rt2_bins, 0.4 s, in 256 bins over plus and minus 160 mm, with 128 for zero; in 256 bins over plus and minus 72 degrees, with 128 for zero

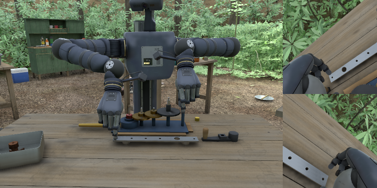R 649 -244 45, 0 0 -100, 98 -21 0, 28, tips 15 17 124, 15 76 125, 6 44 74, -10 41 66, -22 39 59. L 635 -11 113, 1 0 -100, -98 22 -1, 27, tips 15 -17 124, 15 -76 125, 6 -43 74, -10 -40 66, -22 -39 59. Base. Camera 1305 -274 360, -95 17 -27, 18 98 -1

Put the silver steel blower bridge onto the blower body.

0 128 128 128 128 128 128 181 128 128 128 128 128 128 128 128 128 128 128 128 128 128 128 172 143 89 128 129 128 182 128 128 128 128 128 128 128 128 128 128 128 128 128 128 128 128 128 128
